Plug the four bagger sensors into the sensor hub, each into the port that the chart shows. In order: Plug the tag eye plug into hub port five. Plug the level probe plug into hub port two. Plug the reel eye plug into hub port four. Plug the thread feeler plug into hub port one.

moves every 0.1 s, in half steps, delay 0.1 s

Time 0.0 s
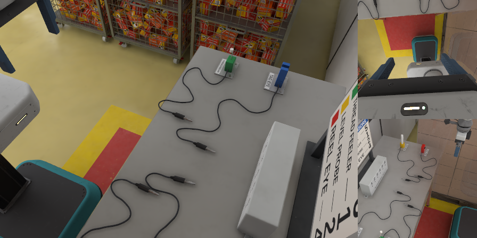C554 R434588351499600500459500409110e343521363

hold
B504500500
B514500500
B526500500
B532500500
B531500500
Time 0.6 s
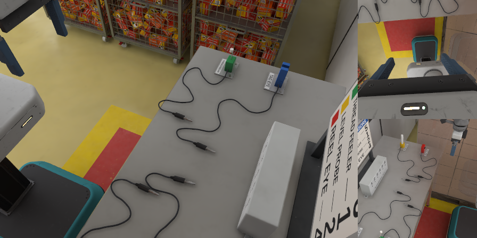C554 R441588348499600500459500409110e348521360

B524500500
hold
hold
hold
hold
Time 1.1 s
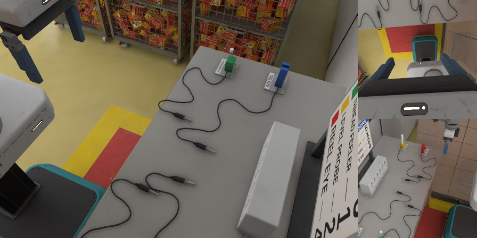C554 R448587345499600500459500409110e356521357

hold
hold
R504500501500500500460
R530508504498500495460
R559516507495500490460
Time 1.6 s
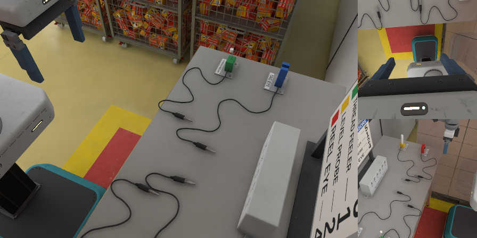C554 R449588345499600500459500409103e357521356

R583526511493502485460
R595532511491502482460
R602536511492500480460
R602538511492500480462
R599542513492502480500
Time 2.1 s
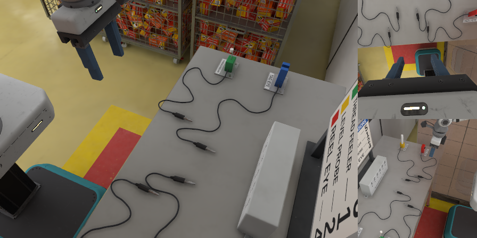C554 R471595348513599493459499409058e370522356

R597544512492502480500
R595546511493500478500
R594550511493500478500
R591552512492500480500
R591554512492502480500
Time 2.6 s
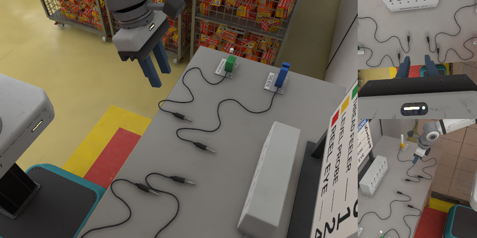C554 R495607351529595486458500409034e387525357

R589558511490502480500
R583560509490500480500
R571552509493500483500
R555542506494500485500
R531524502497500490500
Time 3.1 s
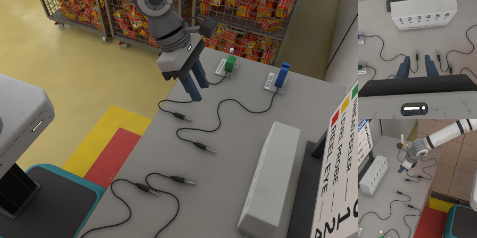C554 R516621353542588479457500410034e404532359

hold
R500500500
hold
hold
R500506500e500506500
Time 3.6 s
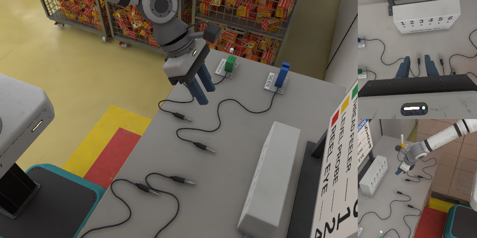C554 R518624353545587478457500410034e408534360

R500516500e500516500
R500530500e500530500
R500540500e500540500
R498550499e502546501
R500552500e502546501
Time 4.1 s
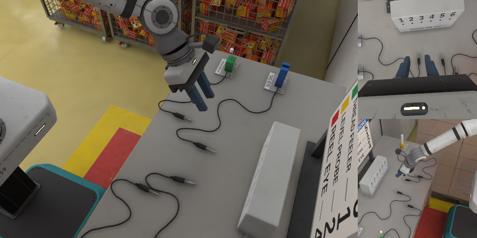C554 R518630353545587479457500410034e408539360

R500548500e502544501
R500544500e500542500
R498542499e500542500
R500540500e500542500
R500542500e500542500
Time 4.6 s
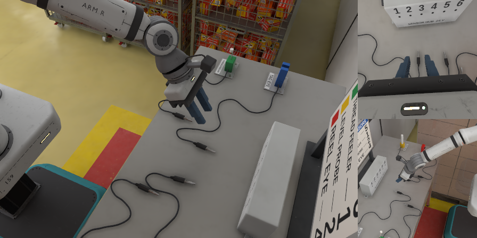C554 R518643353545587479457500410034e408550360

R500540500e500542500
R500542500e500542500
R500542500e500542500
R499542502e500542500
R499540502e498542499
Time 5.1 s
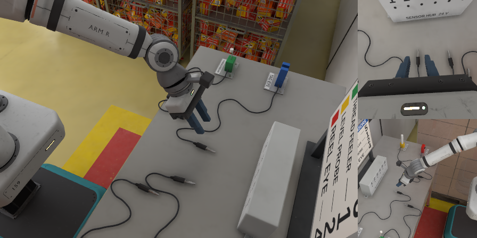C554 R518654353545587479457500410034e408561360

R500540500e498542499
R500542500e500542500
R500540500e498542499
R500538500e498542499
R500530500e494540500
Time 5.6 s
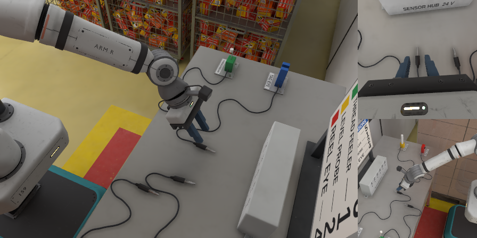C554 R518664354545587479457500410034e408572360

R500520500e496528501
hold
hold
hold
hold
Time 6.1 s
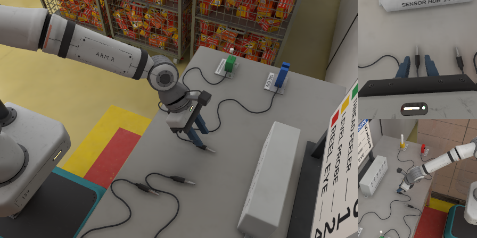C554 R518668354545587479457500410034e407578360

hold
R499520502500504500500
R499540502500508500500
R499550502500508500500
R499546502500506500500
R498534499500504500500
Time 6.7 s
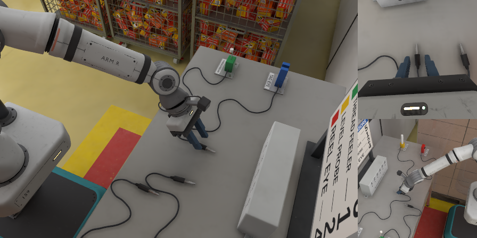C554 R518674354544587477453500412034e410579361

R500522500
hold
R500504500
hold
R500502500500500500466
hold
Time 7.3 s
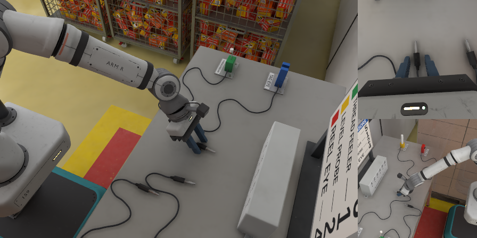C554 R518679354544586476452500412034e413581361

hold
hold
hold
hold
R500492500
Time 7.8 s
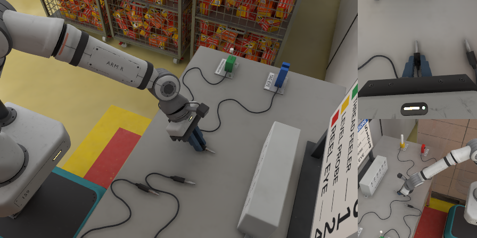C554 R518679354544586476452500412014e413581361

R499472497
R497446484500498500500
R495426466500496500500
R496424444500496500500
R498434425500496500500
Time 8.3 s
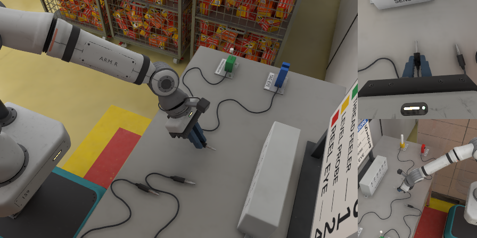C554 R518670351544587476453500412013e408578360

R503454412500496500500
R509472406500494500500
R521490408
R535506415498496499500
R539514435
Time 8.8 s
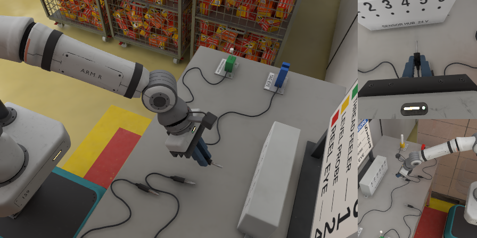C554 R519659329545587479457500410013e406577351

R535514459
R524508481
R511506493
hold
hold
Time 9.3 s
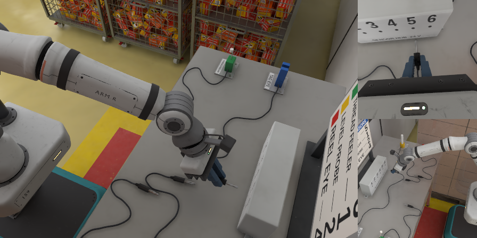C554 R527662319545587479458500409013e413581347

R500498500
hold
R507500498
R520500498
R528500497
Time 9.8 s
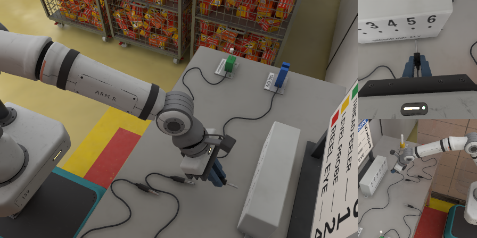C554 R527662319546586479458500409013e414582347

R525500494
R520498492
R516500491
R518500491
R520500492
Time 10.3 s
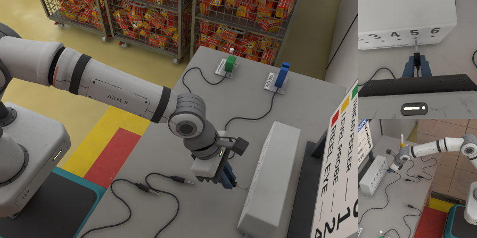C554 R533662318545586479458500409013e419585346

R522498491
R525498488
R528500486
R533500484501500498500
R528500486
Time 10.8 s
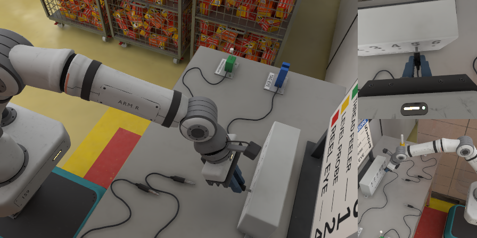C554 R538662315545587479458500409014e424589345

R523500489
R508500496
R497500501
R495500502
R493498502
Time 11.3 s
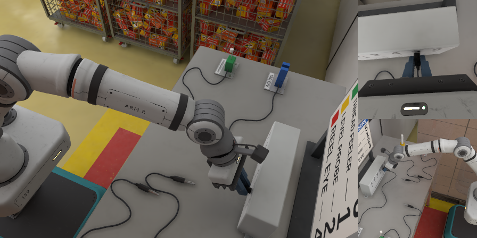C554 R541662314545587479457500410013e425591344

hold
hold
R493498502501500503521
hold
hold
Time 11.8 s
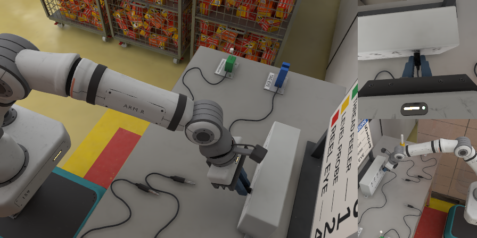C554 R541662314545587479458500409019e425590344

hold
hold
R500500500
R495490502
R487474506500498500500
R466462514498496499500
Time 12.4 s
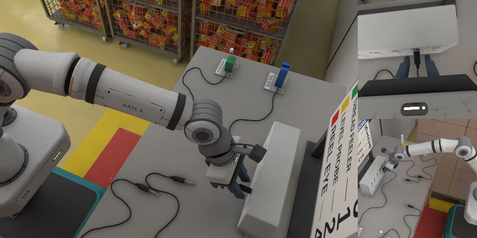C554 R540662314545587479458500409034e424590344

R440462522500492500500
R419474527500492500500
R407492530500492500500
R409514532500490500500
R411528531502490501500
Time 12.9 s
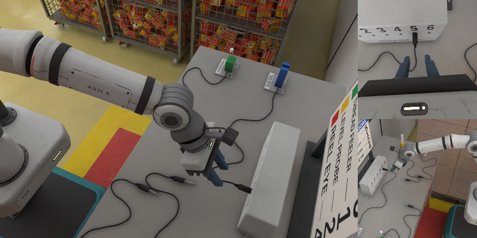C554 R524655320547586481463500407034e409579347

R417538527502492501500
R425546523499492502500
R440546520499492502500
R461538514
R478526507
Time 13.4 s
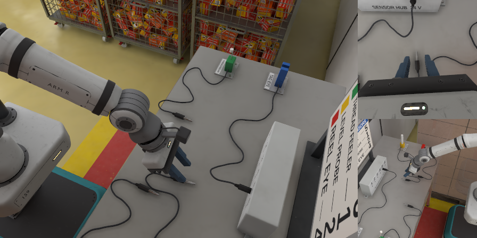C554 R504664326548586485470500404034e394572350

hold
R498502499500498500500
hold
hold
hold
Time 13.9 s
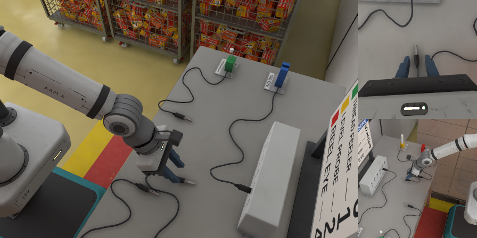C554 R501668327548587486472500404034e393571350

R503518503500502500500
R502538505
R502550505500502500500
R501544503500502500500
R499532502500502500500
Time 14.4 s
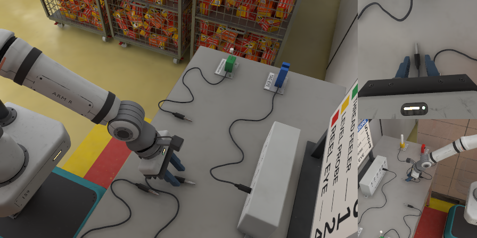C554 R502675328548587485471500404034e397573350

R500522500
R500510500
hold
hold
R500500500500500500466
hold
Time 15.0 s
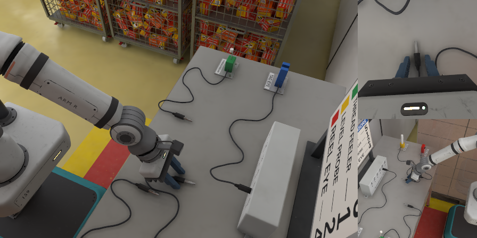C554 R502679328548587485470500405035e399574350

hold
hold
hold
hold
R500496500
